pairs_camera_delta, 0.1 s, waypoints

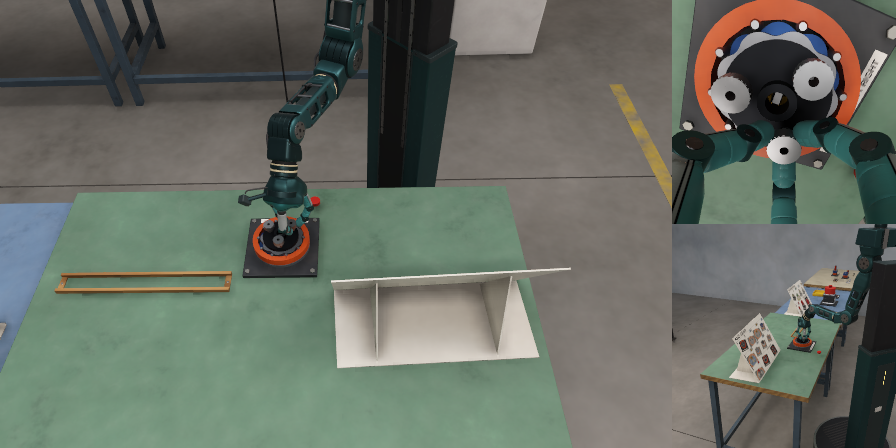R -107 -1 1280, 5 64 77, 19 -76 62, 18, tips 0 -17 152, 15 8 152, -16 9 152. Base. Camera 1859, -4 -64 -77

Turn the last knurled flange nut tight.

position x=+1 y=-1 z=-1 rotation rx=-0.2 ry=-3.8 rz=-3.4 grip=-14 thumb thumb_x=+0 thumb_y=+1 thumb_z=+0 index index_x=-1 index_y=-1 index_z=+0 middle middle_x=+1 middle_y=-1 middle_z=+0 | base forward=-1 left=+0 turn_left=+0.0
